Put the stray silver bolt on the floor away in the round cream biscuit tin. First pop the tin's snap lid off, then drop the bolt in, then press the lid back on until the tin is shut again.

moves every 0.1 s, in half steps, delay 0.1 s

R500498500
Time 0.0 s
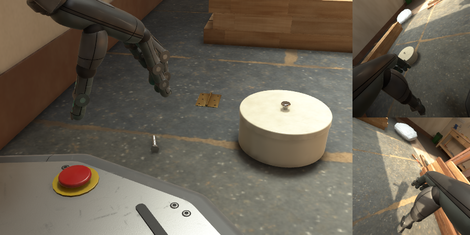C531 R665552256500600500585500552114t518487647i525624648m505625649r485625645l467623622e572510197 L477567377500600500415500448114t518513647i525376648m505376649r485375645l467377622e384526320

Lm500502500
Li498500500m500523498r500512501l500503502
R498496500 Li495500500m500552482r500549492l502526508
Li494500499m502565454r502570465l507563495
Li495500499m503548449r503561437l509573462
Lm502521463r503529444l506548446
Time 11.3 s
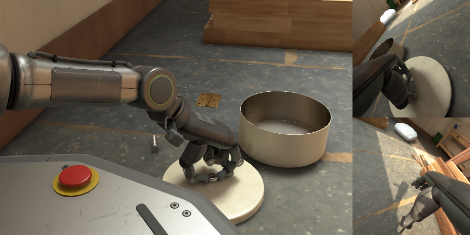C531 R665552256500600500585500552114t518487647i525624648m505625649r485625645l467623622e572510196 L513627400500600500406500466007t520463628i522430630m508446575r488449566l474451561e425538351

hold
L500500500t501496498i501504498
Lt500499500i500501500
Lt500501500i500499500
hold
Lt500501499i500499499
Lt500501499
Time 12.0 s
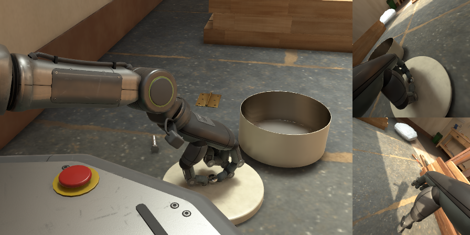C531 R665552255500600500585500552114t518487647i525624648m505625649r485625645l467623622e572510196 L513627400500600500406500466010t520465627i521427630m508446575r488449566l474451561e425538351

Lt500505501i500496500
Lt499509501i498490499m500501506r500502505l501502504
Lt500507501i499489500m500502509r500502504l500502504
Lt500502500i499494500m500502509r500502508l501502507
Lm500500507
Lt500498500i500501500m500500505
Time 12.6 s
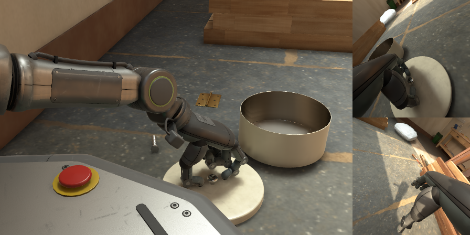C531 R665552255500600500585500552114t518487647i525624648m505625649r485625645l467623622e572510196 L513627400500600500406500466022t520472628i520417630m508448584r488451573l474453566e425538351

L498488500r500500502l500500502
L498468502r500500502l500500502
L490448510500504500500r500500502l500500502
L475434526500510500500r500500502
L454438548500520500500r500501502l501500501
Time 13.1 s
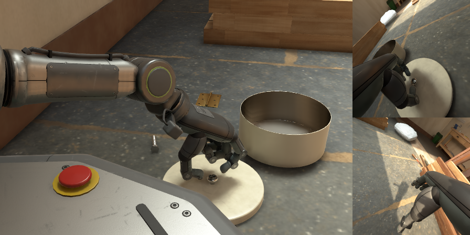C531 R665552255500600500585500552114t518487647i525624648m505625649r485625645l467623622e572510196 L512622401500600500405500467020t520470628i520418630m508448588r488451577l474453570e423538351

L434458569498528500500
L417480584498534500500
L409494590498536500500
L406496594498536500500
L406498596498536498500
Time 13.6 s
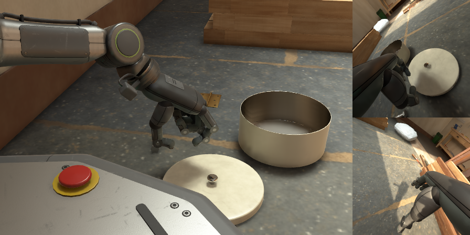C531 R665552256500600500585500552114t518487647i525624648m505625649r485625645l467623622e572510196 L497615416499600500401499488020t520470628i520418630m508448588r488452578l475453571e410533366

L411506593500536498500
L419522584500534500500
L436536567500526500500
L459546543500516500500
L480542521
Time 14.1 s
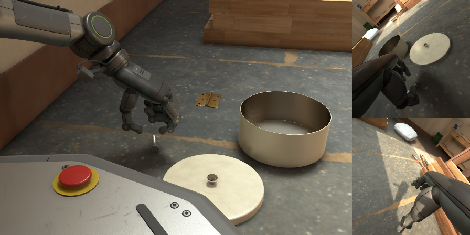C531 R665552256500600500585500552114t518487647i525624648m505625649r485625645l467623622e572510196 L480620433500600500401500512020t520470628i520418629m508448588r488452578l475453571e407525385

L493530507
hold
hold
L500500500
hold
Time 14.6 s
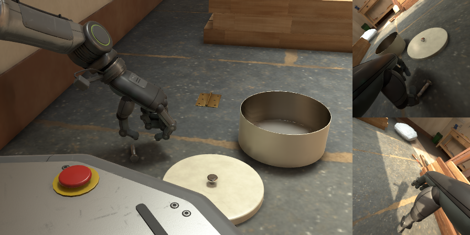C531 R665552256500600500585500552114t518487647i525624648m505625649r485625645l467623622e572510196 L479625434500600500401500514020t520470628i520418629m508448588r488452578l475453571e411524387

hold
hold
L487498491494498501500t500497500i500503500
L475500483487494502500t500498499i500502499
L463502479484492501500t500496499i500504499m500500498r500500498l500500498
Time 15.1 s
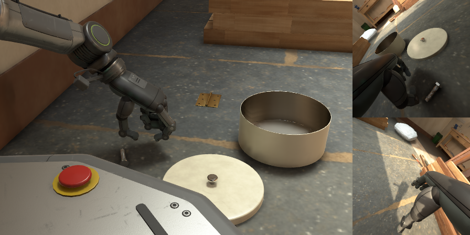C531 R665552256500600500585500552114t518487647i525624648m505625649r485625645l467623622e572510196 L478625434500600498401500513018t520469628i520419629m508448588r488452578l475453571e411524387

L464506477482490501500t500498500i500502500m500500501r500500501l500500501
L471512482485492501500t500500499m499500500r499500500l500500501
L482520486t501497499i501504499m500500498r500500498l500500499
L491524494t501500500i500500501m500500501r500500501l501500500
L498528498498500500500t500499500i500502499m500500501r501500500l500500499
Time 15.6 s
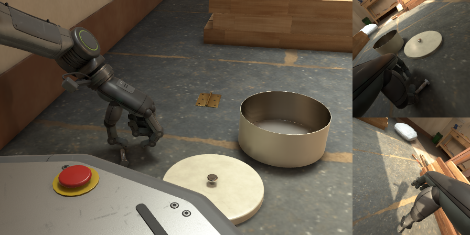C531 R665552256500600500585500552114t518487647i525624648m505625649r485625645l467623622e572510196 L472627429499599488400500508013t520466627i521423629m507448586r488452577l475453570e409524387

L500528500t500501501i500498501r500500502l500500501
L500526498i500499500
L500518500
L496516497
Lt499503503
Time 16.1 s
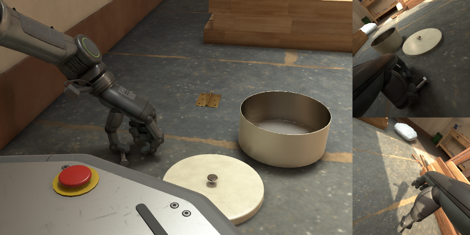C531 R665552255500600500585500552114t518487647i525624648m505625649r485625645l467623622e572510197 L472631430499599488400500508012t522465625i521422629m507448588r488452579l474453571e414524388

Lt498503504
Lt498504504
Lt497504505
hold
L495506493t496508505i499497500
